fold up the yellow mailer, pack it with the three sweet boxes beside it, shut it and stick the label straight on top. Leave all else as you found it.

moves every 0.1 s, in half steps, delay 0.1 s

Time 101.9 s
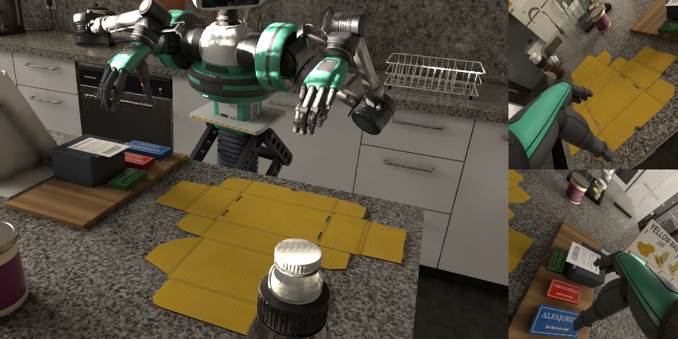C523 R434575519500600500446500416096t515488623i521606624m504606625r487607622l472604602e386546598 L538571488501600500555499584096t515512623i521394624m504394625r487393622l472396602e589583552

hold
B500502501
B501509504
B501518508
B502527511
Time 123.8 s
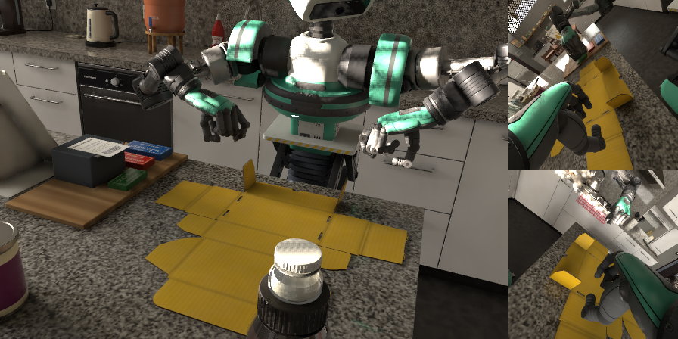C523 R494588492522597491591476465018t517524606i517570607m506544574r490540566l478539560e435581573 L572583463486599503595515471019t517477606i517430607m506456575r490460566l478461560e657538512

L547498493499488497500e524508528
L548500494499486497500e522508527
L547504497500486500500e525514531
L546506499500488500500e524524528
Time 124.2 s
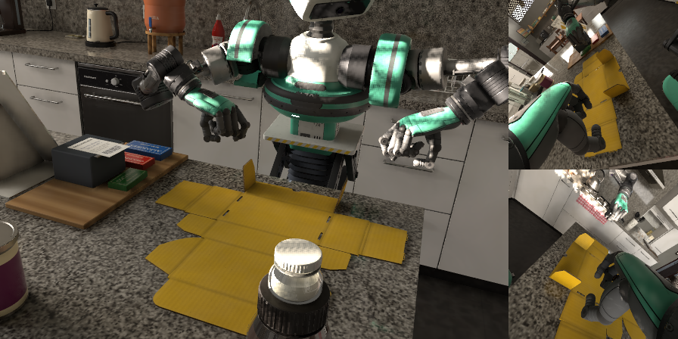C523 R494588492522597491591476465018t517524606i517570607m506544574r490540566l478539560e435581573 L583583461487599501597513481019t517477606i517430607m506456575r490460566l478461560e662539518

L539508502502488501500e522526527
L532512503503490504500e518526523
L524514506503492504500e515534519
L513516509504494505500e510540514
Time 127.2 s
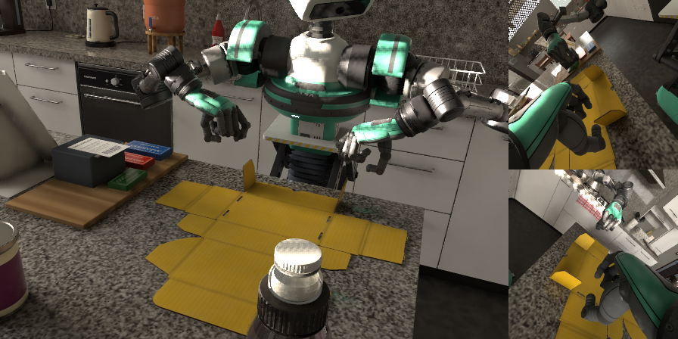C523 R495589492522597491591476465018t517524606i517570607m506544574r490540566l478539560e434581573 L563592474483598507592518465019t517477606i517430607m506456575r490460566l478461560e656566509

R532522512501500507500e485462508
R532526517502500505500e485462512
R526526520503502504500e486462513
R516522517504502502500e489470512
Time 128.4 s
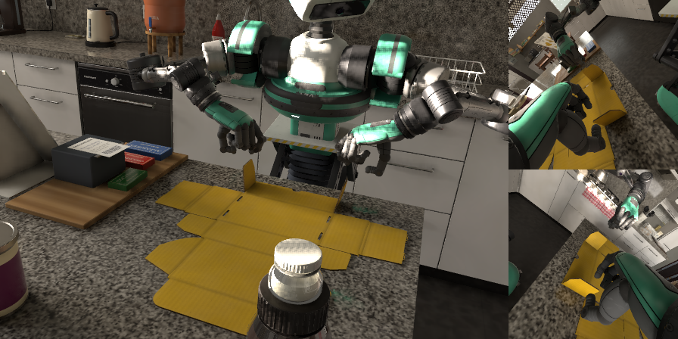C523 R503598496516598494592482464018t517524606i517570607m506544574r490540566l478539560e430569576 L563594474484598506592518465019t517477606i517430607m506456575r490460566l478461560e656566509

R510532494500498500500 L485548503
R510530494 L486546506
R511524497 L486540506
R513516498 L486530506
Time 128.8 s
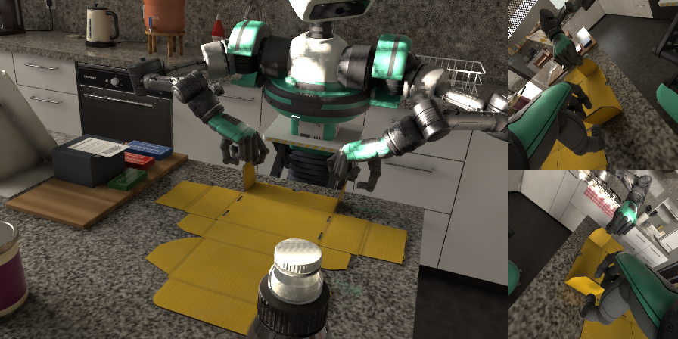C523 R505604495517598494592482465018t517524606i517570607m506544574r490540566l478539560e431572575 L560603475484598506592517465019t517477606i517430607m506456575r490460566l478461560e655569509

R513512496 L485518508
R519502494 L477504509
R525496491 L472500510
R532494487497500492500m500500502 L469496511505500507500
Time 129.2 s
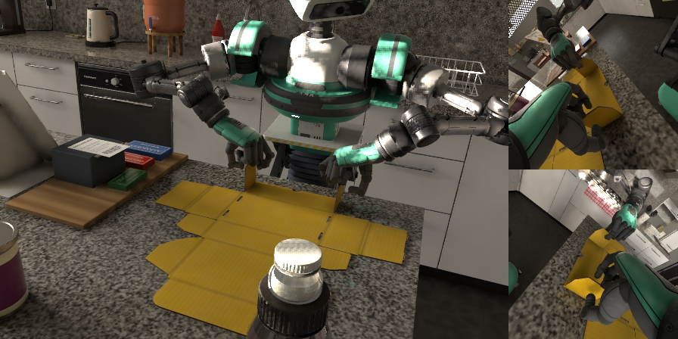C523 R509606494516598494592482465018t517524606i517570607m506544573r490540566l478539560e432574573 L555606476483598506592518465018t517477606i517430607m506457573r490460566l478461560e653571507

R534494486493500483500m500500501 L468496513507500517500
R532496487491500477500 L468498513508500524500
R531500489489500474500 L468500513509500525500
R530506491488500471500 L471506512510500528500t500499500e499514506
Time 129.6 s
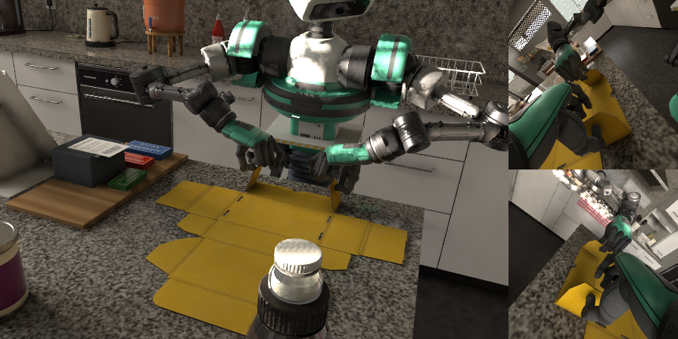C523 R516605491529595489589469466018t517524606i517570607m506544575r490540566l478539560e434577571 L548605479471595511589531466019t517477606i517430607m506456575r490460566l478461560e652574507

R525510491489500469500 L475512509511500531500
R520514492490500472500t500500501 L480514508512500529500
R516518495489500474500 L483516507511500526500
R513518496491500475500e512536515 L486518506508500524500t499499500
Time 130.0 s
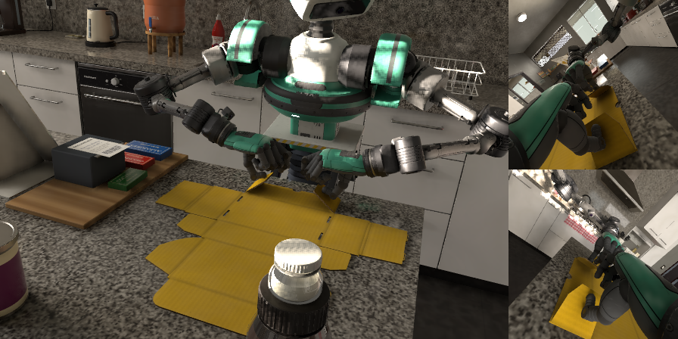C523 R522607489548586482580449470018t517524606i517570607m506544575r490540566l478539560e436585574 L542607481452586519580552469018t517476606i517430607m506456575r490460566l478461560e651578509

R511518497491500477500 L488520505507500522500
R508516497493500483500 L491520504507500517500
R505512498497502489500 L494518503505500512500
R503510499498500495500 L493522505
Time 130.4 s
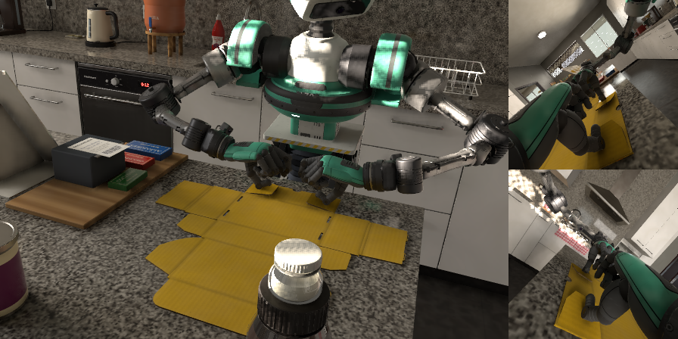C523 R524609488560577477572436473019t517523607i517570607m506544575r490540566l478539560e439592577 L540609482440577522572564472018t516476606i517430607m506456575r490460566l478461560e651584511

hold
Rt501500499 L490522502t502501501
hold
Lt502501501
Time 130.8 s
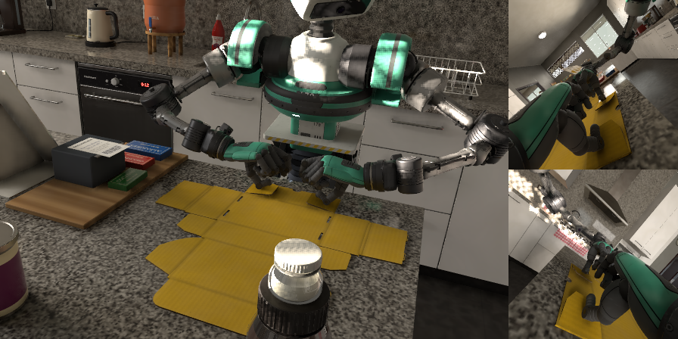C523 R524609488560576476571435473018t516524606i517570607m506544575r490540566l478539560e439593577 L540609482440577521572563472017t516475606i517430607m506456575r490460566l478461560e651584511

hold
R501508498501500498500t501499501 L494518503
R489490503503500504500 L505500498503502499500t502502501
R473472508505500512500 L521480491500500491500
R453460516509500521500t501498501 L543464482493500483500
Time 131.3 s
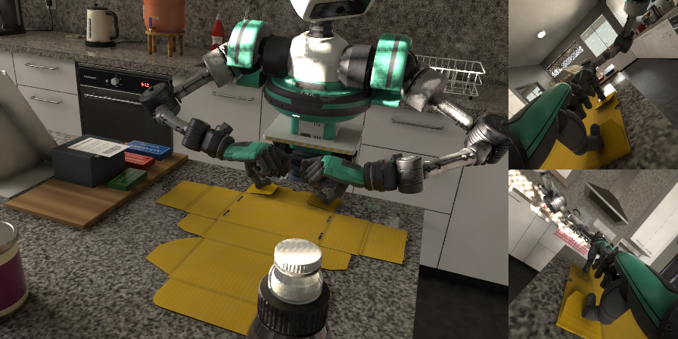C523 R523609489559578477572437472017t517525606i517570607m506544575r490540566l478539560e438591578 L541609482442578522573562472016t516475606i517430607m506456575r490460566l478461560e651583511

R441462526510500528500t500499500 L560458480491500475500
R435462529513500532500 L568456477489500469500t500500499
R434458522513500532500 L566456473489500469500t499499499
R435460500509500530500t500501500e486450493 L551458459487500473500
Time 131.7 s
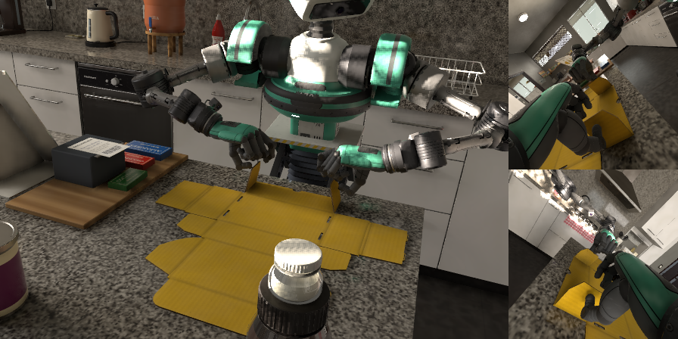C523 R511601493543589483583454468019t517523607i517570607m506544575r490540566l478539560e432580581 L553602477457589516583546468019t518477607i517430607m506456575r490460566l478461560e656574511

R437466474505500525500e494462477 L531464440487498477500e482482475
R441482444499502520500 L508478421488498485500e462496460
R448496423494502515500 L489494409487498491500
R451504416494502512500 L479504406485498494500
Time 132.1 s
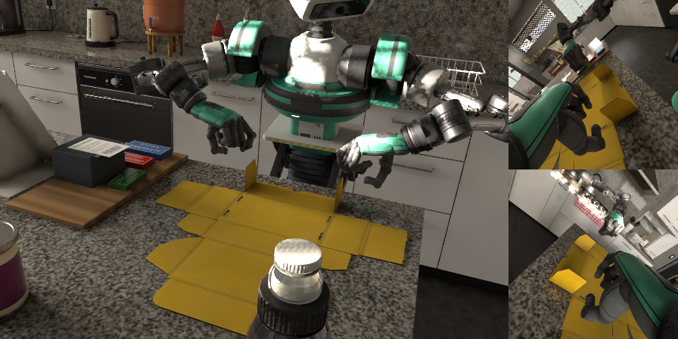C523 R497595489525596486590471466018t517524607i517570607m506544575r490540566l478539560e431572576 L561595465472596507589529466018t517476606i517430607m506456575r490460566l478461560e653570507

R451504416492504511500 L479504406484498496500
R450502418492504511500 L479504406486496497500
R450504418492504511500 L480504404486496497500
R451508416491502513500e530486446 L480508404484498496500
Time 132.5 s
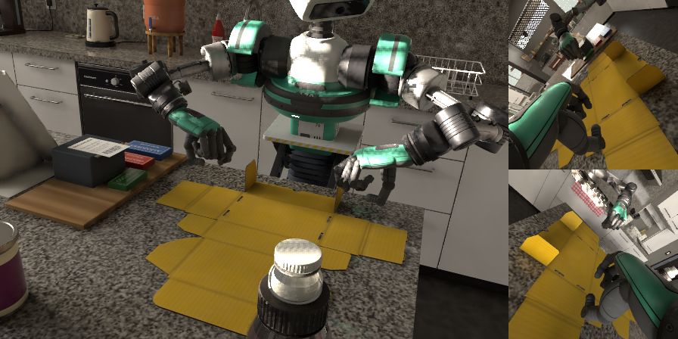C523 R485595470517597481591477465018t517524607i517570607m506544575r490540566l478539560e436572564 L557595444475597497591523465018t517476606i517430607m506456575r490460566l478461560e639572497

R455518422492502511500e531486449 L481516411484498496500
R470542446494502508500 L485542438488498498500
R485564472495502504500 L492564469
R497560489496502503500 L497562489e493516501
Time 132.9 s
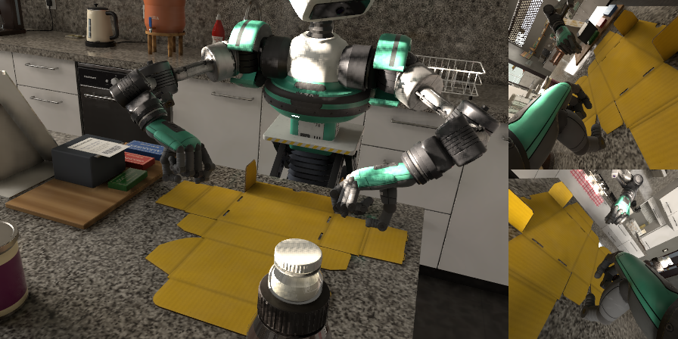C523 R476600455510597476592482465018t517524607i517570607m506544575r490540566l478539560e442570553 L553600425477596488592518464018t517476606i517430607m506456575r490460566l478461560e624571490

R501542498 L498544499
R500522500 L500524500498498499500
R500508500
hold
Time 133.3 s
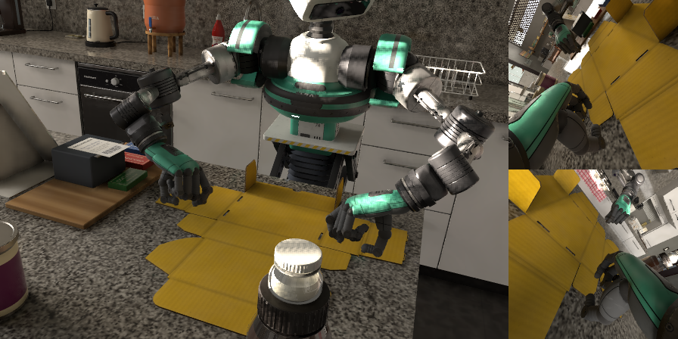C523 R476610453508596475592483465018t517524607i517570607m506544575r490540566l478539560e444575553 L553610424477596487592517465018t517476606i517430607m506456575r490460566l478461560e623574490

hold
R502516501 L498516499
R503532499 L496530500
R503538499 L496536500
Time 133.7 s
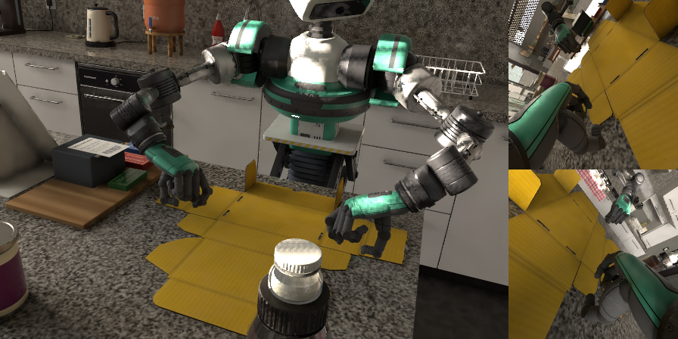C523 R476611453508596475592483465018t517524607i517570607m506544575r490540566l478539560e444575553 L552611424477596486592517465018t517476606i517430607m506456575r490460566l478461560e623575491

R503532499 L496528500
R502518501 L497516501
R502508501
Rt500499501
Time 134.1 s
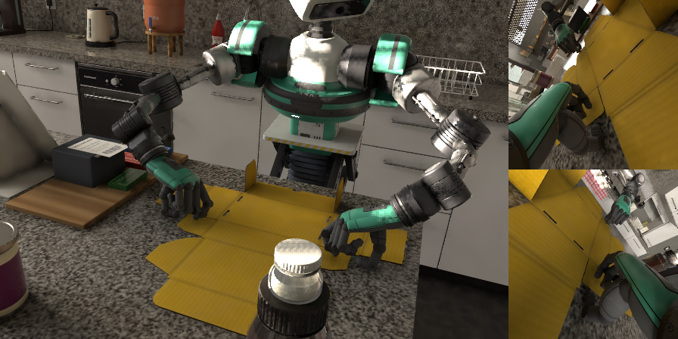C523 R476617453508596475592483465018t517524606i517570607m506544575r490540566l478539560e445578553 L552617424477596486592517465018t517476606i517430607m506456575r490460566l478461560e622577491

L498504499
R504506497 L496504500
R514506494 L484504505t501500501
R526504489 L473502508
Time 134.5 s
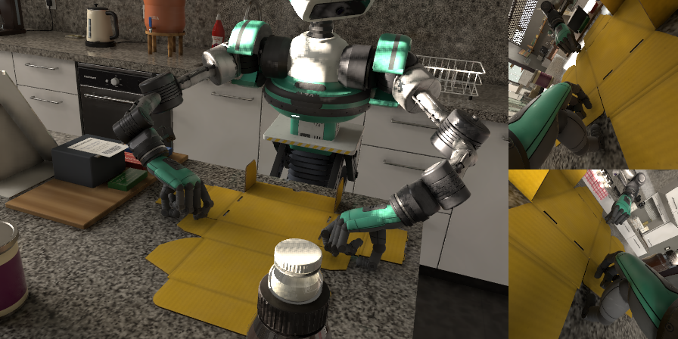C523 R477617453508596475592483465018t516524606i517570607m506544575r490540566l478539560e445578553 L551617424477596486592517465018t516476606i517430607m506456575r490460566l478461560e622577491

R523504491 L478502507t501501501
R509502496t501499502
R505498498 L495498502
R505494498t501501501 L495492502t501499501
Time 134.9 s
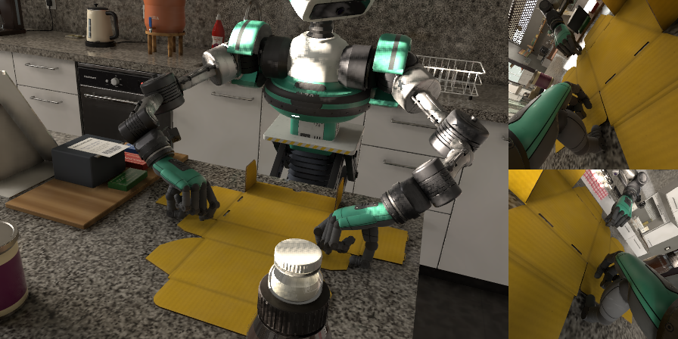C523 R479617452508596475592483465020t517522607i517570607m506544575r490540566l478539560e446578552 L548617425477596486592517465019t517478607i517430607m506456575r490460566l478461560e621577491

R505490498e498490499 L495486502
R505486498t501503499 L496484503t500497500
R505480498 L495480504t500496499
R507478499t500504498 L493478505t500496498
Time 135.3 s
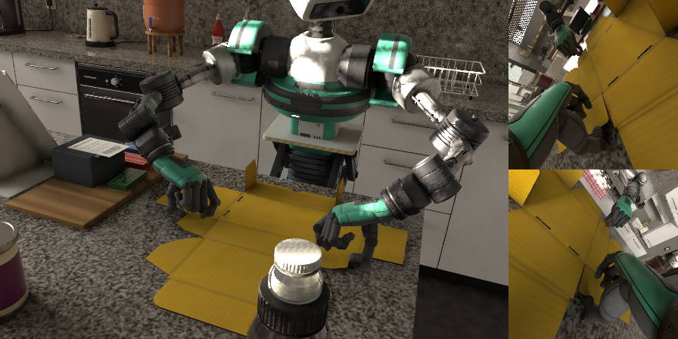C523 R480615451508596475592483465021t517521608i517570607m506544575r490540566l478539560e446576552 L548614425477596487592517465021t517479608i517430607m506456575r490460566l478461560e621576491

R513476498t500505498 L489476503t500495498
R516478495 L486478506t500494497
R522480493t500506498 L477478509
R530482491 L471480512t500493497
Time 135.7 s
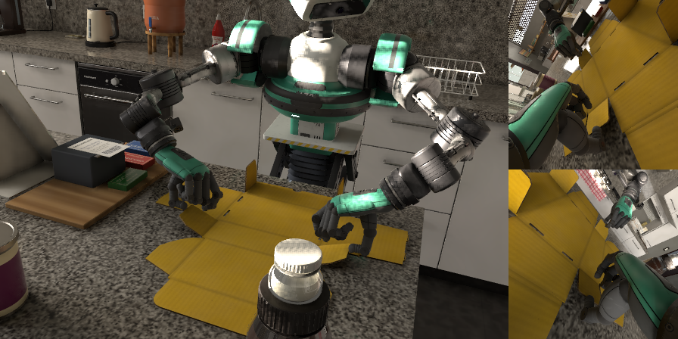C523 R481610451508596475592483464021t517521607i517570607m506544575r490540566l478539560e446575551 L547610426477596486592517465021t517479607i517430607m506456575r490460566l478461560e621575490

R538484488t500507497 L463484515
R544490485t500508498 L459492515t501493498
R546500481 L453500516502502501500t503493500
R547508479501500498500 L451508515e488502498
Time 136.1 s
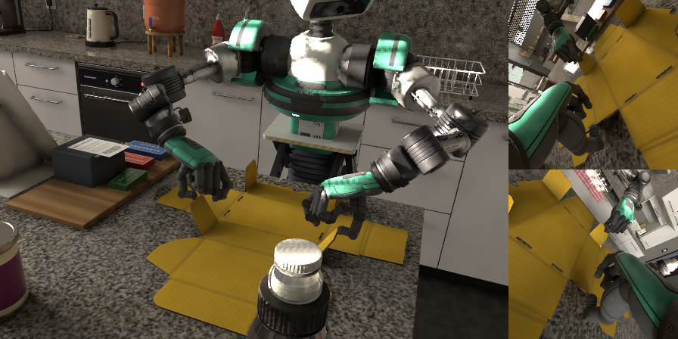C523 R487604449508596474592483465017t514524603i517570607m506544575r490540566l478539560e447572548 L541604428477596486592517465017t514475603i517430607m506456575r490460566l478461560e620573489

R544514480498500490500t504503502 L455514513504500509500t505497503e492508498
R541516483494500481500t504500504 L460516511509500518500t505501505
R534516486492500476500t504496506 L467514512510500523500t504506506
R532500487489500474500t502496503 L468498513510500528500t502505503
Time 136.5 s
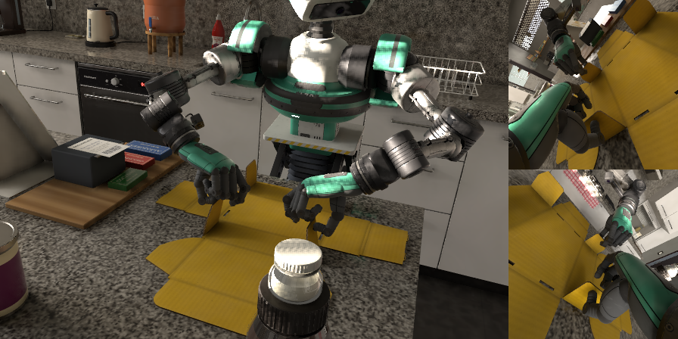C523 R496605445516595472590474465013t518529605i517570607m506544575r490540566l478539560e451575546 L532605431469595490590526465013t519471605i517430607m506456575r490460566l478461560e617575489

R529502492487500473500t501496502 L472502515509500530500t500504502
R526508493486500470500t500497502e510534507 L476508512511500531500t500503501
R523516491489500469500t500498501 L477516509511500531500t499502501
R518518491489500469500t500498500 L480520508511500531500t499501500
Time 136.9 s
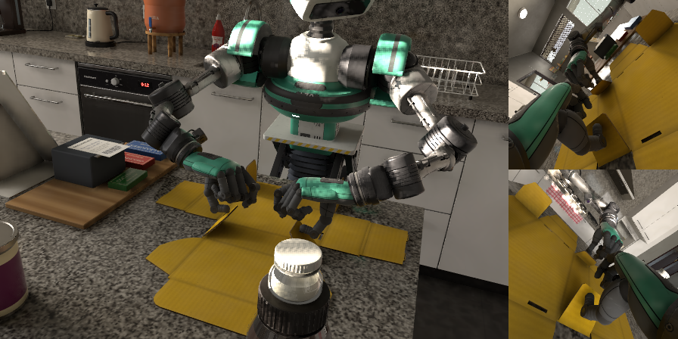C523 R503606443536586464582453469018t519524608i517570607m506544575r490540566l478539560e453582547 L526605434450586497582547468018t519476608i517430607m506456575r490460566l478461560e616581491

R514522494487500468500t499499499 L486522506511500531500t498500499
R511520497488500471500 L488520505512500529500
R507514499493500483500 L494514503507500517500
R503506499t499500499 L496506503t499500499
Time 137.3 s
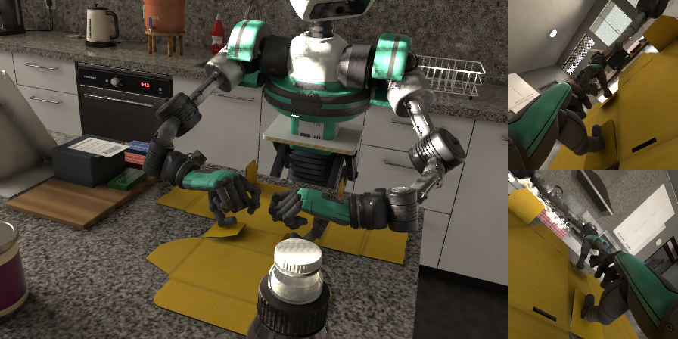C523 R506609441553574457570434473019t517523607i517570607m506544575r490540566l478539560e457591548 L522608435432574503570566473019t517477607i517430607m506456575r490460566l478461560e613589494

hold
L498506499502500501500
Lt501500500
R498502499t500501500 L501502498500500500500
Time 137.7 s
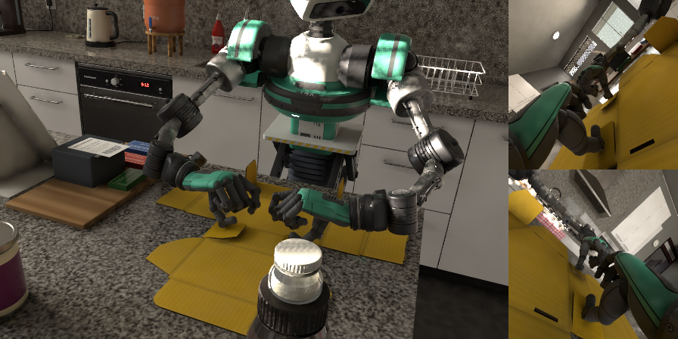C523 R506609442553573457570434473019t517523606i517570607m506544575r490540566l478539560e458592548 L522608435432573503570567473018t516477606i517430607m506456575r490460566l478461560e612590494

R487490502503500506500 L513486493496502491500t501500500
R473474508508500515500 L530468486494500481500
R457464518509500525500t500500501 L552460478490500472500t501500500
R444466525509500530500 L568464477488500467500e533446484
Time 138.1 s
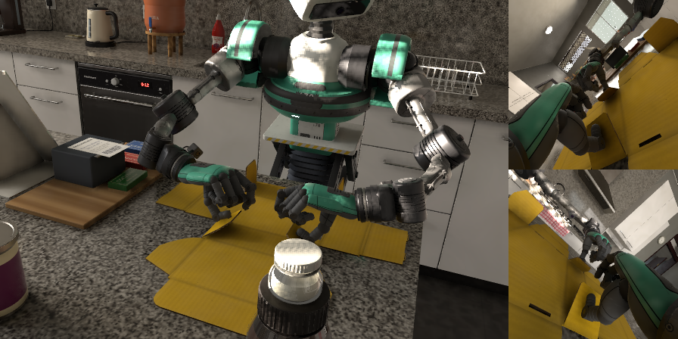C523 R502606443547578460575440471018t517524606i517570607m506544575r490540566l478539560e455589549 L526605433439579501576559471018t517476606i517430607m506456575r490460566l478461560e615587493

R437464526511500531500 L575456474486500466500e532440485
R436462528514500530500 L569448480487500464500
R438460537515498528500e463444515 L540450514493502462500
R440466550515498524500 L509464557499502463500
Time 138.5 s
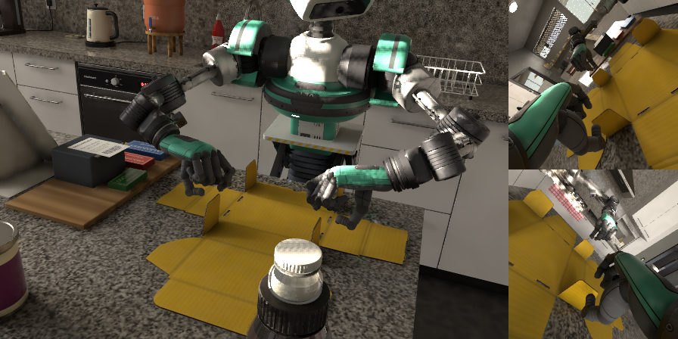C523 R488599449528590467586461467018t517524607i517570607m506544575r490540566l478539560e447579551 L542596428462592493588534466018t517476606i517430607m506456575r490460566l478461560e621575490

R447484567517498515500 L486474587505502464500
R454506580516496508500 L477482601507502465500
R458516584516496504500 L471496602509504466500e505482498
R458516584519496503500 L473516594509504471500e499488497
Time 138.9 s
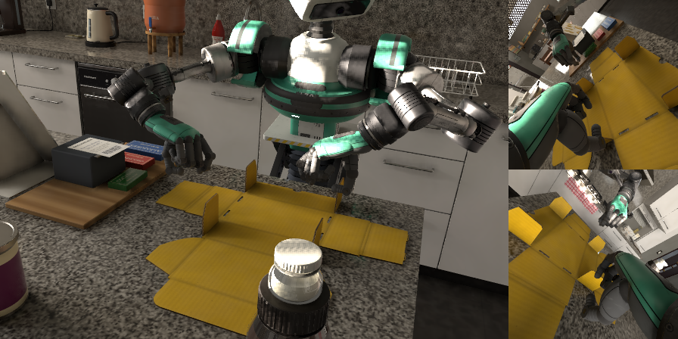C523 R476597464519596478590474465018t517524607i517570607m506544575r490540566l478539560e438573560 L540591448488599496593510465018t517476606i517430607m506456575r490460566l478461560e626570490

R458516584519496503500 L484550561506502480500
R460518581517496502500 L495576527503500490500
R469532567514496503500 L500574509
R478542547511496501500 L500554500
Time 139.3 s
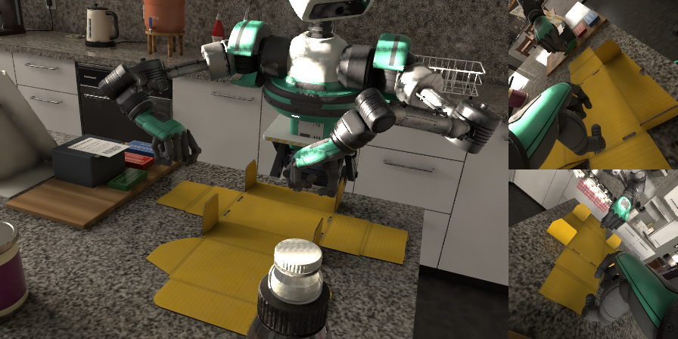C523 R467601482516598490591481464018t517524607i517570607m506544575r490540566l478539560e432572573 L538603459501600499593499464018t517476606i517430607m506456575r490460566l478461560e627571491

R489546526 L501528498
R495540509e499504506
R500522500
hold
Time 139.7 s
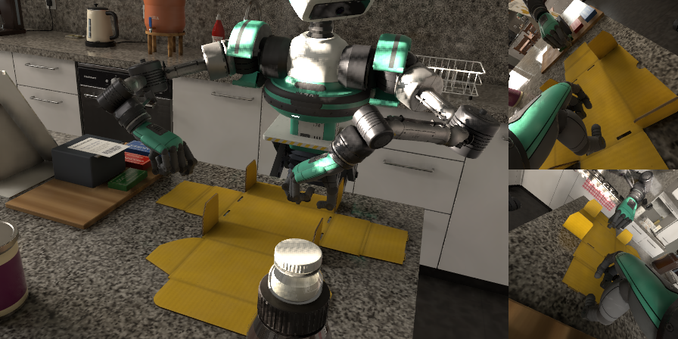C523 R465610487516598494592483465018t517524607i517570607m506544575r490540566l478539560e431574578 L538608459501600500593499464018t517476606i517430607m506456575r490460566l478461560e627574492

L500500500
hold
R500502500 L500502500
R503510499 L500510500
R504520500 L502522501
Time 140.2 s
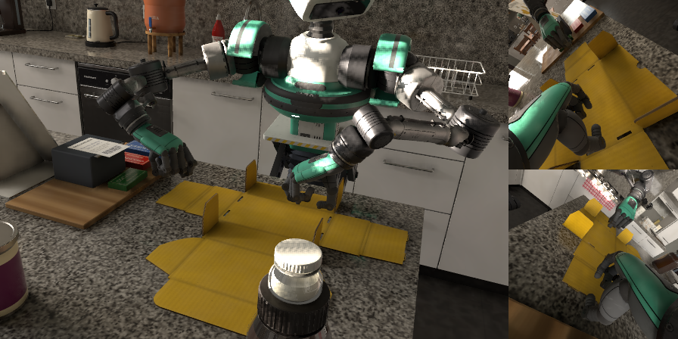C523 R465610487516598494592482465018t517524607i517570607m506544575r490540566l478539560e431574578 L538609459500600500593499464018t517476606i517430607m506456575r490460566l478461560e627574492

R504524500 L502530501
R504524497 L502530501
R504522497 L500526500
R505518498 L500524500
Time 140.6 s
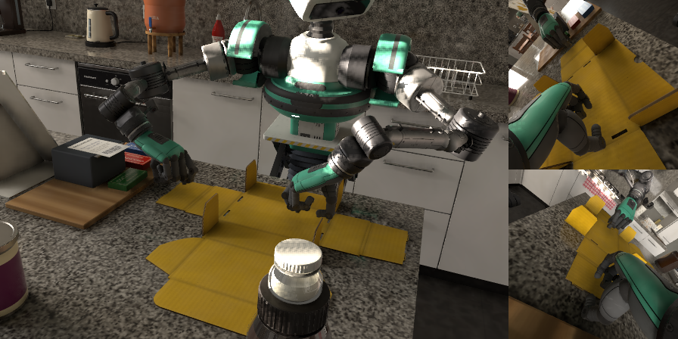C523 R466615487516598494592482465018t517524607i517570607m506544575r490540566l478539560e431576578 L538614459500600500593500464018t517476606i517430607m506456575r490460566l478461560e627576492

R508510497 L502520501
R512504495 L502518501
R513504496 L502522501t499500500i500500501
R513502496 L502528501t499500501
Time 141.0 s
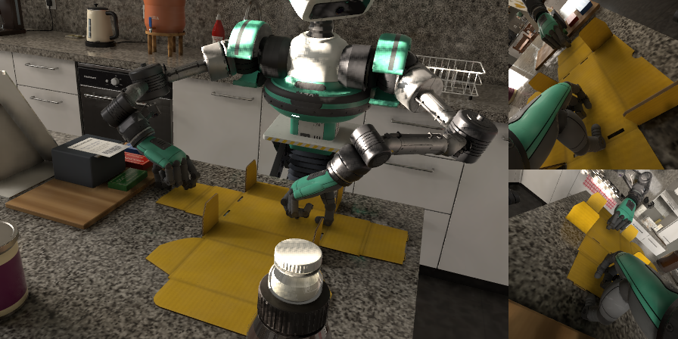C523 R467617486516598494592482465018t517524607i517570607m506544575r490540566l478539560e432577577 L538617459500600499593500464018t517476606i517430606m506456575r490460566l478461560e627577493

R512496495t501500500 Lt500499501m500500499r500500499
R507490495 L502528501t500496500i500503501m500500497r500500498l501500498
R507482495t501501499 Lt500494499i500505500r500500497
R507476495t501502498 Lt500493500m500500497r500500497l501499497
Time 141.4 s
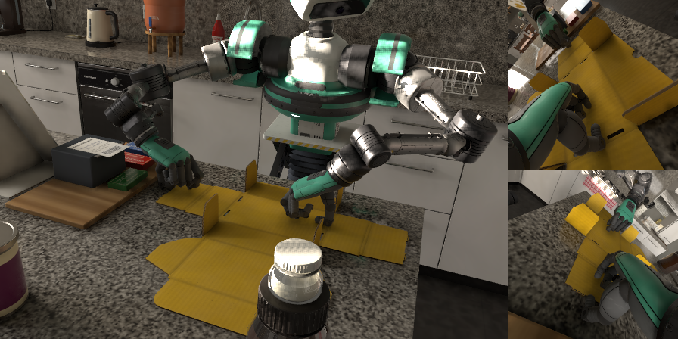C523 R469616486516598494592483465020t517522608i517570607m506544575r490540566l478539560e432577577 L538618459500600499594500465017t517476605i517430605m506456574r490460566l478461559e627578493

R510472494 Lt500495501i500504501m500500497r500500497
R515468492 Lm500500497r500500497l501500498
R523462490t501503498 Lt501499502i500501502m500500497r500500497l500500498
R529462488 Lt501501502m500500497r500500497l500500498
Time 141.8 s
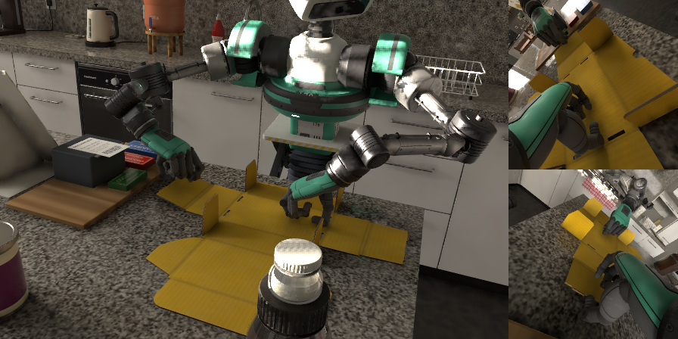C523 R470611485516598494592483465020t517522607i517570607m506544575r490540566l478539560e432575576 L537618459499600499594501465012t517471604i518433604m506456570r490460562l479460556e627578493

R523476490 Lt501502502i500500503m500500497l500500498
Rt500504499 Lt500503502i499499503m500500499r500499499l500499499
R506500497 Lm500500501r500499501l500500501
Lt500504502m500500503r500499502
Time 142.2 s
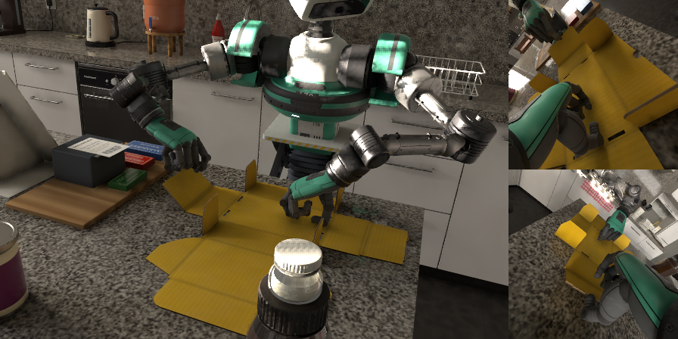C523 R473605484516598493592483465019t517523605i517570607m506544575r490540566l478539560e432574574 L537618459499600499593501465012t517471604i518433605m506456566r490460559l479460554e627578493

Rt500503500 Li499498503m500500503r500500503l501501502
R509502496502500501500t500500501i500497501 Lm500500503l501501502
R521498491503500504500t500499501i500496501 Lm500500503r500500502l500500502
R535494484503500508500i500495500 Lr500500502l500500502
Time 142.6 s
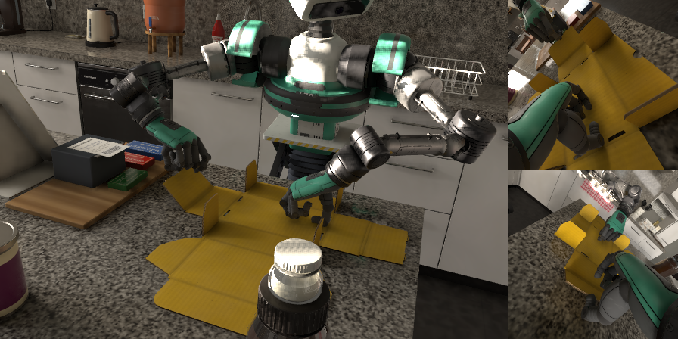C523 R473605484516599494592483465018t517523605i517570607m506544575r490540566l478539560e432574574 L537618459499600499594501465012t517472604i518433604m506456570r490460562l479461556e627578493

R543500482503498511500i501495500e508490472
R543510482507498513500t500500501i501495500 Li499497503m500500501
R538520484507500513500t500499502i501495500 Lr500500501
R532528485508500511500i501495500 Lm500500501l500500501
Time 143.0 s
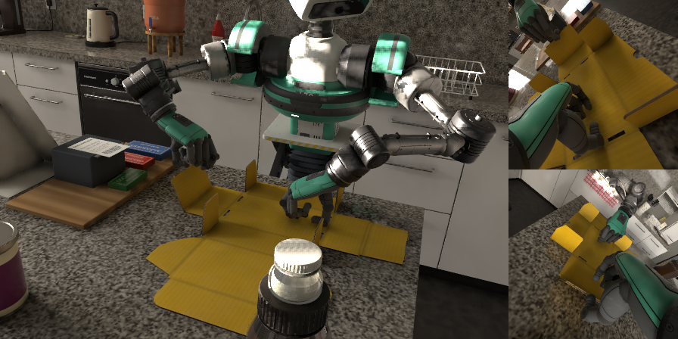C523 R478602482508600495593491464016t517523604i518564608m506544575r490540566l478539560e433571569 L537618459499600499594501465012t516472604i518433604m506456572r490460564l479461558e627578493

R523534490507498508500i500495500
R514536491i500495500
R508538493505500503500i500495500 Li500499503l501500500
R503538495505500503500i501495500 Lt501502502i500500502m500500499r500500499l501500499
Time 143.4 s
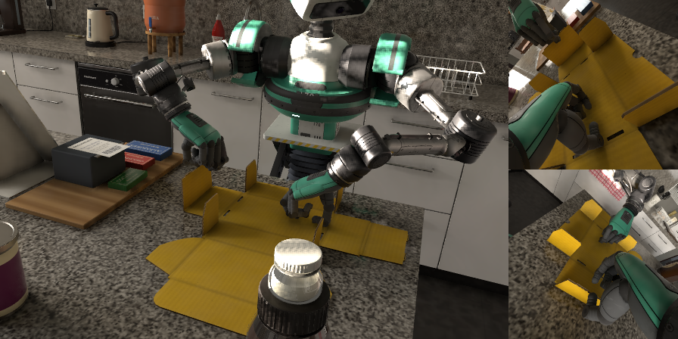C523 R483601480501600498593498464010t516526603i518558608m506544575r490540566l478539560e435570564 L537618459498600499594501465013t516472604i517432605m506457573r490459565l478461559e627578493

Ri501495499 Li500501502m500500497r500500497l500500498
R499536497t501498504i500497498m500500499 Ll500500497
R500534496t501503503i501493496m500500497r500500498l501500498 Lm500500497
R500530496t502509501i502489492r500500497l501500497 Li500500502m500500499
